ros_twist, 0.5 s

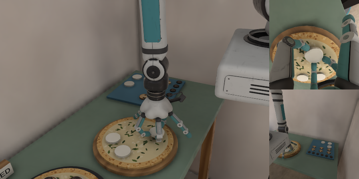R 357 77 42, 0 0 -100, 11 99 0, 49, tips 0 -33 134, 105 -34 136, 19 26 133, -19 26 133, -109 -36 133. Base. Camera 107 694 574, 41 -78 -47, -89 -45 -5

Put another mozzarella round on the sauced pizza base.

twist: {linear: {x: -0.009, y: 0.010, z: -0.031}, angular: {x: 0.01, y: 0.00, z: 0.08}}
gripper: {position: 0.045}
thumb: {thumb_x: 0.000, thumb_y: 0.000, thumb_z: 0.000}
index: {index_x: 0.000, index_y: 0.000, index_z: 0.000}
middle: {middle_x: 0.000, middle_y: 0.000, middle_z: 0.000}
ring: {ring_x: 0.000, ring_y: 0.000, ring_z: 0.000}
little: {little_x: 0.000, little_y: 0.000, little_z: 0.000}
cmd_vel: {linear: {x: 0.000, y: 0.000}, angular: {z: 0.000}}
